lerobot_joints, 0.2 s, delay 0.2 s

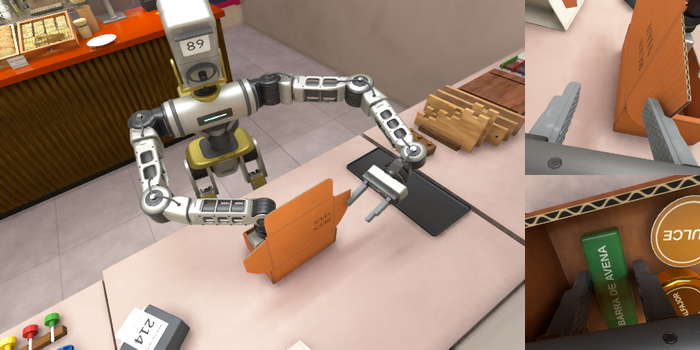R joints 77 6 -87 71 -103 87 -126, 477 20 15, 1 0 -100, -20 98 0, 40. L joints 92 59 -105 65 -17 69 -93, 541 274 162, 19 -88 -44, -98 -20 -1, 61. Torso joints 331. Base. Camera 917 -79 829, -67 17 -72, 36 93 -12
{"right_j1.pos": 76.8, "right_j2.pos": 6.0, "right_j3.pos": -86.7, "right_j4.pos": 71.4, "right_j5.pos": -103.1, "right_j6.pos": 87.5, "right_j7.pos": -126.1, "right_grip.pos": 36, "left_j1.pos": 92.4, "left_j2.pos": 58.6, "left_j3.pos": -105.3, "left_j4.pos": 65.3, "left_j5.pos": -17.0, "left_j6.pos": 69.3, "left_j7.pos": -93.2, "left_grip.pos": 55, "t1.pos": 331.4, "forward.pos": 0.0, "left.pos": 0.0, "turn_left.pos": 0.0}

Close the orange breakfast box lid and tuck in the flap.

{"right_j1.pos": 75.4, "right_j2.pos": 5.8, "right_j3.pos": -87.6, "right_j4.pos": 70.2, "right_j5.pos": -103.6, "right_j6.pos": 86.0, "right_j7.pos": -126.8, "right_grip.pos": 36, "left_j1.pos": 96.8, "left_j2.pos": 64.0, "left_j3.pos": -109.2, "left_j4.pos": 79.7, "left_j5.pos": -17.7, "left_j6.pos": 61.3, "left_j7.pos": -90.2, "left_grip.pos": 55, "t1.pos": 328.8, "forward.pos": 0.1, "left.pos": 0.1, "turn_left.pos": 0.0}
